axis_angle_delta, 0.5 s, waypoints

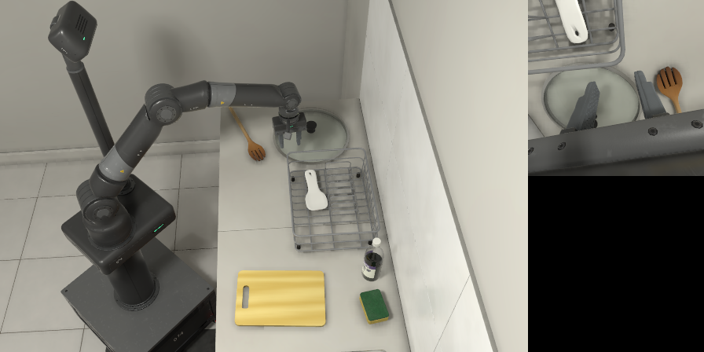R 365 612 154, 1 0 -100, -59 -81 -1, 49. Camera 1271 -373 1630, -46 43 -78, 73 68 -6

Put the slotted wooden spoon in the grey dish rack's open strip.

position: -19.4 0.8 -5.8; rotation: -0.02 0.01 1.00 10.6
